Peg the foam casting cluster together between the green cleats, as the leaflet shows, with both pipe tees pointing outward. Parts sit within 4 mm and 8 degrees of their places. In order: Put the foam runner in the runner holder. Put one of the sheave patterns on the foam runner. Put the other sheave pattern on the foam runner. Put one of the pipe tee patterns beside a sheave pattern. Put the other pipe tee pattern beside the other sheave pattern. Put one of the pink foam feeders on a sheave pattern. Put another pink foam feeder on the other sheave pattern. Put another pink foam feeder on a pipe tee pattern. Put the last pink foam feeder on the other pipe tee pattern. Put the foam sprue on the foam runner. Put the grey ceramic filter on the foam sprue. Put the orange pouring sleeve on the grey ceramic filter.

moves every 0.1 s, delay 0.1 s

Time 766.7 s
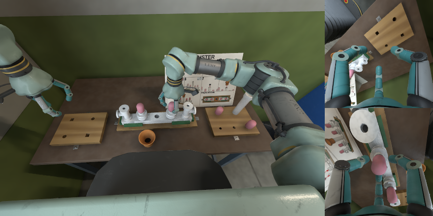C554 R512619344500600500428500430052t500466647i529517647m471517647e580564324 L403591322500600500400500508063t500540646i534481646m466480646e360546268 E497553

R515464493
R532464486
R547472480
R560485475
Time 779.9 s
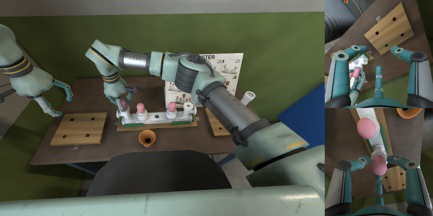C554 R454613341500600500428500430049t500468646i528516646m472516647e522558323 L404591322500600500400500508063t500540646i534481646m466480646e361546269 E497553

Rm499501500
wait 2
R501492499
R503484499
R508471499
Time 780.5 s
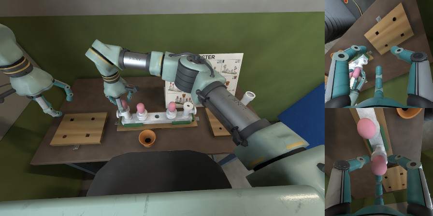C554 R454613341500600500428500430052t500466646i529517647m471517647e522557323 L404591322500600500400500508063t500540646i534481646m466480646e361546268 E497553

R518462500500501500500
R535462501500506500500
R552469503500513500500
R566482504500518500500
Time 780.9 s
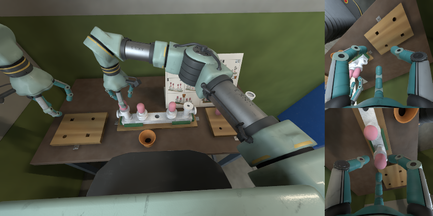C554 R460603342500600500426500433052t500466646i529517647m471517647e531551326 L404591322500600500400500508063t500540646i534481646m466480646e361546269 E497553

R573494504500521500500
R575503504500521500500
R576508504499521500500
R576510505499520500500
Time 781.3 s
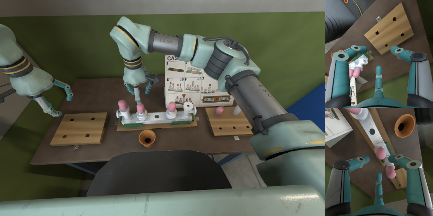C554 R481601343500600501413500450052t500466646i529517647m471517647e553553329 L404591322500600500400500508063t500540646i534481646m466480646e361546268 E497553

R576512505499520500500e568520494
R576513504500519499500
R576513504500519499500
R576512505500519499500
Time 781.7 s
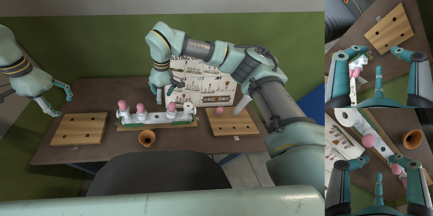C554 R505605345500600500405500470052t500466646i529517647m471517647e575558326 L403591322500600500400500508063t500540646i534481646m466480646e360546268 E497553

R576512505500520500500
R576512505500520500500
R576512504500520500500
R576512504500520500500
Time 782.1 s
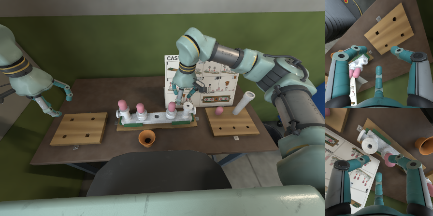C554 R528609347500600500400500491052t500466646i529517647m471517647e595562319 L403591322500600500400500508063t500540646i534481646m466480646e360547268 E497553

R576512505500519500500
R576513505500520500500
R576514505500520499500
R575517505500522499500
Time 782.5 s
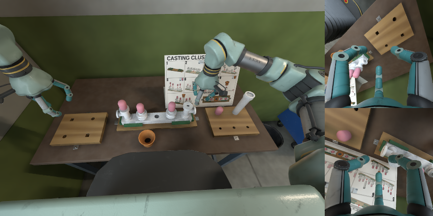C554 R551613349499600500401499512052t500466646i529517647m471517647e611564307 L403591322500600500400500508063t500540646i534481646m466480646e360547268 E497553

R572520504500523499500
R565526504500519500500
R555530503500513500500
R538528502
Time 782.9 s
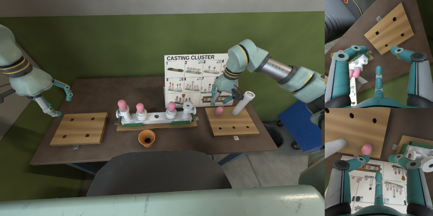C554 R573620350500600500406500534052t500466646i529517647m471517647e621567297 L403591322500600500400500508063t500540646i534481646m466480646e360547268 E497553

R522521500
R509514500
R503508499
R501504499
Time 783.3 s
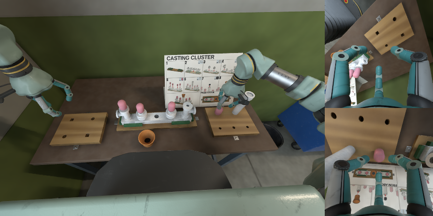C554 R580627351500600500407500537052t500466646i529517647m471517647e623570294 L403591322500600500400500508063t500540646i534481646m466480646e360547268 E497553

hold
hold
R501500499
hold
hold
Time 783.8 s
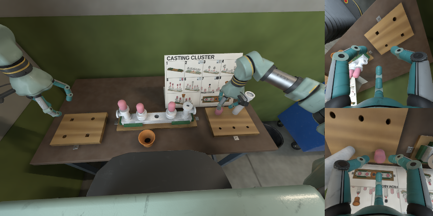C554 R580628351500600500407500537052t500466646i529517647m471517647e623570294 L403591322500600500400500508063t500540646i534481646m466480646e360547268 E497553

hold
hold
hold
R499499499
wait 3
R498504498
R497511498
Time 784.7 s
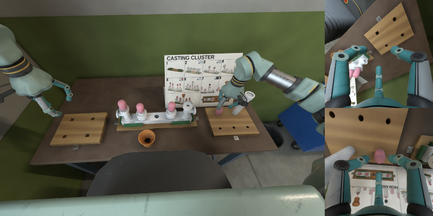C554 R580628351500600500407500537052t500466646i529517647m471517647e623571294 L403591322500600500400500508063t500540646i534481646m466480646e360547268 E497553

R497520498
R498527499t500503500i496498500m504498500
R499528499t500511500i491495500m509495500
R500524499t500503500i496498499m504498499
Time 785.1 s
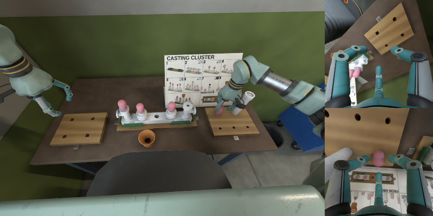C554 R579635351500600500407500537048t500468646i528516647m472516647e622575294 L403591322500600500400500508063t500540646i534481646m466480646e360547268 E497553

R501515499t500501500i498499500m502499500
Rt500500501i499500500m501500500
R500502499t500505499i495497499m505497499
Rt500503500i498499500m502499500
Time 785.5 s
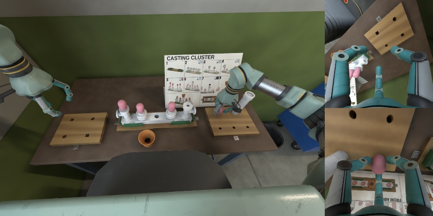C554 R579640351500600500407500537039t500472647i524514646m477514646e621577293 L403591322500600500400500508063t500540646i534481646m466480646e360547268 E497553

Ri498499500m502499500
Rt500504499i495497499m505497499
Ri495497498m505497498
Rt500505498i495497498m505497498
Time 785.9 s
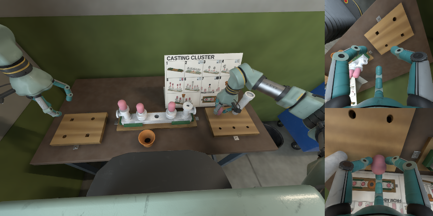C554 R579640351500600500407500537032t500475646i521512646m479512646e621577294 L403591322500600500400500508063t500540646i534481646m466480646e360547268 E497553

hold
R500493499
R499486498t500504499
R496472498
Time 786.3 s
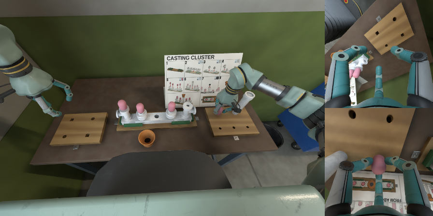C554 R579639351500600500407500537031t500476646i520512646m480512646e621576294 L403591322500600500400500508063t500540646i534481646m466480646e360547268 E497553

R489460497500499500500
R477452496500496500500
R463450494500492500500
R452452492500488500500
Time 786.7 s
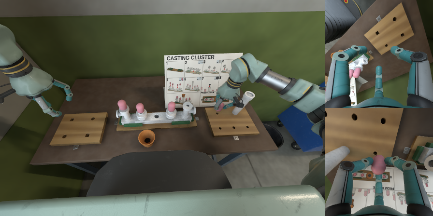C554 R573626350500600500406500534031t500476646i520512646m480512646e620570297 L403591322500600500400500508063t500540646i534481646m466480646e360547268 E497553

R445455491500484500500
R441459490500483500500
R439462490500482500500
R438465489500481500500
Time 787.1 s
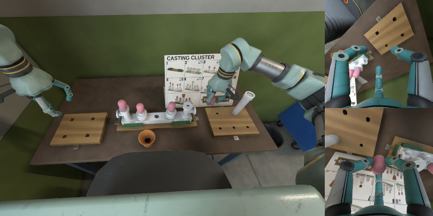C554 R556613348500600501402500518031t500477646i520512646m480512646e612564306 L403591322500600500400500508063t500540646i534481646m466480646e360547268 E497553

R438468489500480500500
R443475490499483500500
R450482491500488500500
R465492494
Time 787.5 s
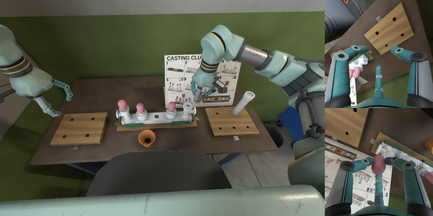C554 R537605345500600500400500499030t500477646i520511646m480511646e600559316 L403591322500600500400500508063t500540646i534481646m466480646e360547268 E497553

R480500495
R491504497
hold
R500502499
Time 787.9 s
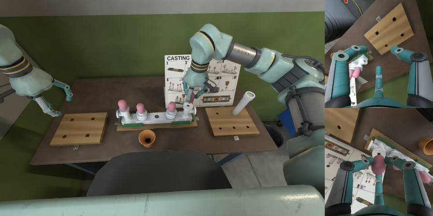C554 R532605344500600500400500497030t500477646i520511646m480511646e596559318 L403591322500600500400500508063t500540646i534481646m466480646e360547268 E497553

R500501499
hold
hold
hold
